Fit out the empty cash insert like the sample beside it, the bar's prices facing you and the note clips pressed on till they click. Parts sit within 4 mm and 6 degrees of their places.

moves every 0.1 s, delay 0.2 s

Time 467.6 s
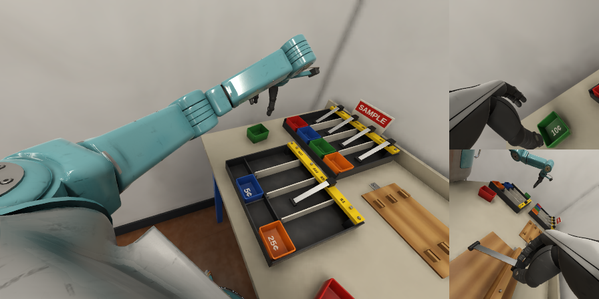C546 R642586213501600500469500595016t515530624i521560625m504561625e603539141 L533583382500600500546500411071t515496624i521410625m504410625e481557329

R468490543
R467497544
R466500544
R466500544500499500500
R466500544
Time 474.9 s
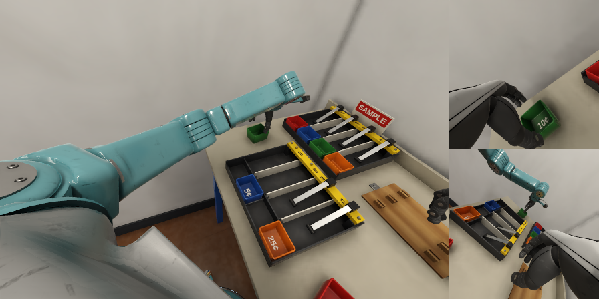C546 R598575270500600499468501595032t515523625i521570625m504571625e621536179 L533603381500600500546500411071t515496624i521410625m504410625e480567326

R531500454
R532501454500500500500
R532501454
R531500454
R531500454e484503476
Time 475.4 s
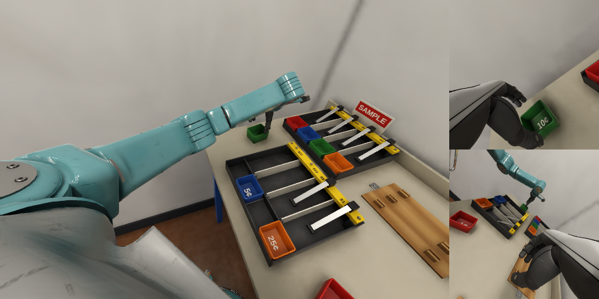C546 R614575245499600500468500595032t515523625i521570625m504571625e612538154 L533603381500600500546500411071t515496624i521410625m504410625e480567326

R532500454500499499500e485505479
R532500455e486505483
R531500455
R531501454
R531500454
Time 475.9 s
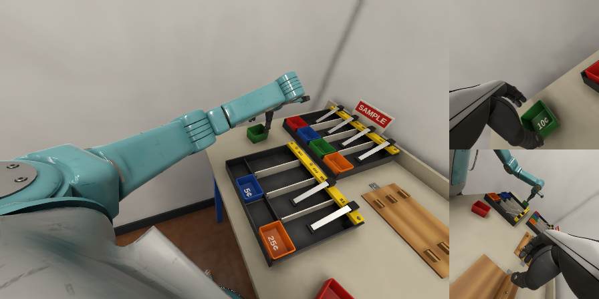C546 R631575220500600501467499595032t515523625i521570625m504571625e603540141 L533603381500600500546500411071t515496624i521410625m504410625e480567326

R531500454
R531500456
R530500458
R524500466
R516501477
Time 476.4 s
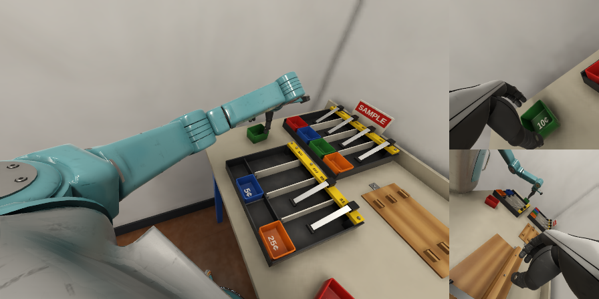C546 R648575196500600501467499595032t515523625i521570625m504571625e600540138 L533603381500600500546500411071t515496624i521410625m504410625e480567326

R509501488
R504500496
hold
hold
hold
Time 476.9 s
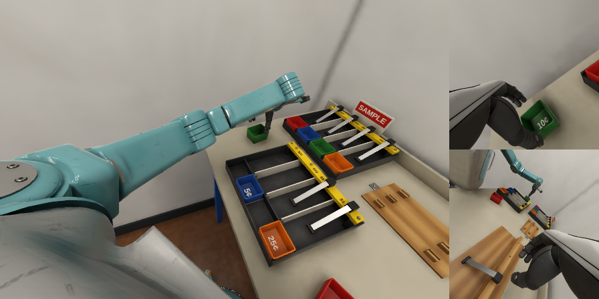C546 R655575184500600500467500595032t515523625i521570625m504571625e602539140 L533603381500600500546500411071t515496624i521410625m504410625e480567326

R500500500 L500503500
L500507500
L499512500
L499516501t500497500i500502500m500503500
L500515501t500495500i500505500m500505500
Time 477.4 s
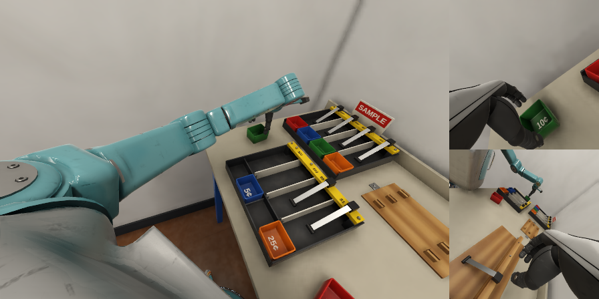C546 R655575184500600500467500595032t515523625i521570625m504571625e602539140 L533605381500600500546500411071t515496624i521410625m504410625e480567326

L500511500t500495500m500505500
L500506500t500495500i500505500m500505500
L500503500t500496500i500505500m500505500
Lt500496500i500505500m500505500
L500500500t500496500i500505500m500505500
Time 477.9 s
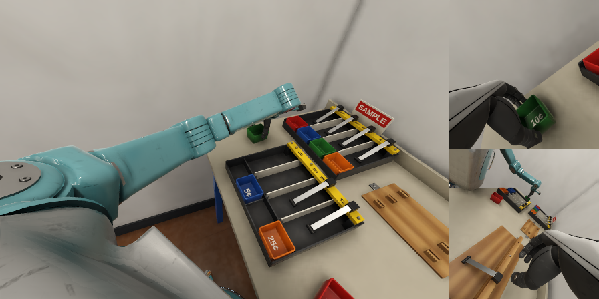C546 R655575184500600500467500595032t515523625i521570625m504571625e602539140 L533611381499600500546500411061t516491624i521415625m504416625e480570325

Lt500501500i500501500m500499500
Lt500496500i500502500m500501500
Lt500491499i500504499m500502499
Lt500488499i500506499m500504499
hold
Lt500489499i499507499m500505499
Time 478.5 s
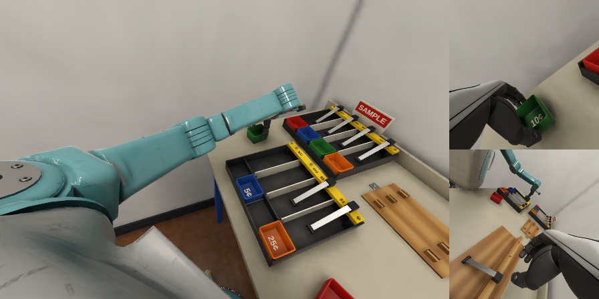C546 R655575184500600500467500595032t515523625i521570625m504571625e602539140 L533611381500600500546500411055t516489624i521419625m504419625e480570325

R500501500 L499499500
R500505500 L497497499500502500500i500507500
R500511500 L492493499500505500500
R500521500 L484487498500509500500
R500530500e497506497 L477481496500514500500e461503512
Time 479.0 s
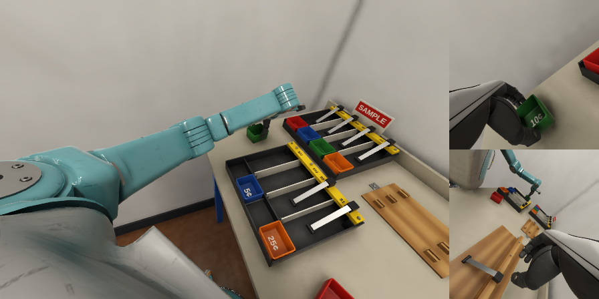C546 R655576184500600500467500595032t515523625i521570625m504571625e602539140 L532610381500600500544500410054t515488624i521419625m504419625e479570325

R500534500 L473478495500517500500e455500513
R500533500 L471476495500517500500
R500525499 L471476496499517500500
R500515499 L471475496499518500500
R500507500 L471475496499518500500
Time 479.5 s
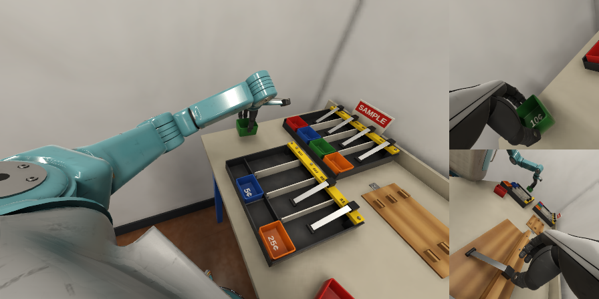C546 R655592184500600500467500595032t515523625i521570625m504571625e601541139 L519599379500600501519501402054t515488624i521420625m504419625e459572331

L471476496500518500500
L471476496500518500500
L471476496499517500500
L471475496499517500500
L471475496500518500500
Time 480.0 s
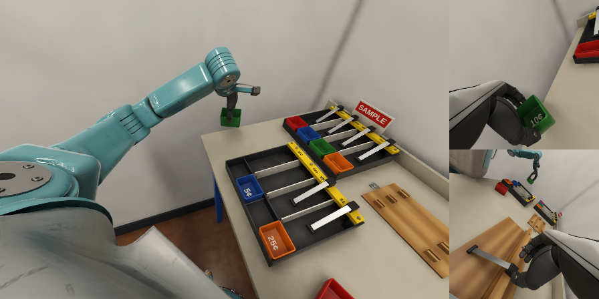C546 R655595184500600500467500595032t515523625i521570625m504571625e601541140 L503586377500600501485501401054t515488624i521420625m504419625e437567332

L471475496500518500500
L471476496499517500500
L472477496499517500500
L475479496500515500500
L482484497500511500500
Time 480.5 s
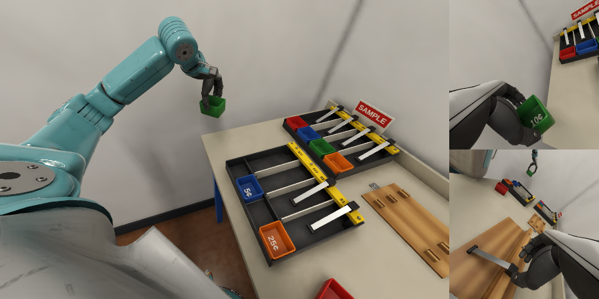C546 R655595184500600500467500595032t515523625i521570625m504571625e601541140 L488573375500600500454500411054t515488624i521420625m504419625e418559329

L489491498500507500500
L495496500
hold
L499499500499500500500
L500500500
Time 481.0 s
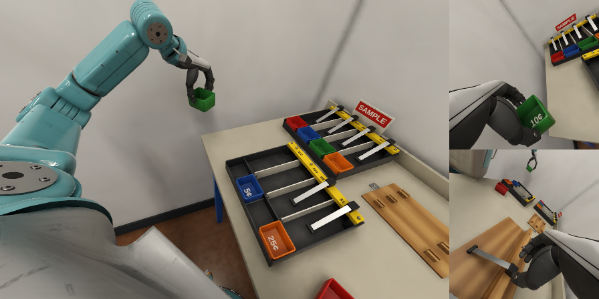C546 R655595184500600500467500595032t515523625i521570625m504571625e601541140 L481567374500600501441501419054t515488624i521420625m504419625e409554325

Lt502489499i499507499
hold
hold
R500504500
R500508500t500504500i500498500m500497500
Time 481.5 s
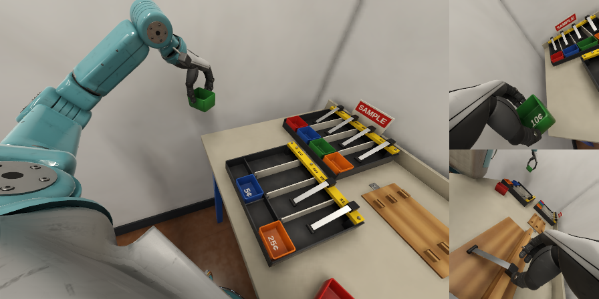C546 R655595184500600500467500595032t515523625i521570625m504571625e601541140 L481567374500600500441500419054t516488624i521420625m504419625e409554326

R499514500t500506500i500496500m500495500
R499517500m500495500 Lt499489499m500504500
R500515500t500505500i500496500m500495500
R500510500t500505500i500496500m500495500
R500505501i500496500m500495500
